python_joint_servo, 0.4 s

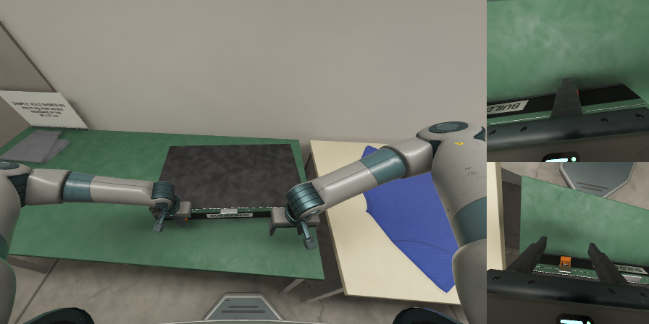R joints 79 35 -118 137 -127 76 -71, 381 -148 152, 9 0 -100, -2 100 0, 90. L joints 68 48 -114 114 53 -61 81, 455 258 39, 5 0 -100, -2 100 0, 0. Torso joints 886. Base. Head 0 49. Camera 133 1 808, 66 0 -75, 0 -100 0
right.servo_j([1.382, 0.609, -2.055, 2.384, -2.215, 1.331, -1.245])
right.gripper.move(0.090)
left.servo_j([1.185, 0.831, -1.982, 1.991, 0.931, -1.073, 1.407])
left.gripper.move(0.000)
torso.move(0.886)
base.move(0.000, 0.000, 0.000)
head.move(0.000, 0.849)

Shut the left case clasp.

right.servo_j([1.383, 0.609, -2.055, 2.378, -2.211, 1.327, -1.251])
left.servo_j([1.189, 0.824, -1.976, 1.967, 0.944, -1.065, 1.390])
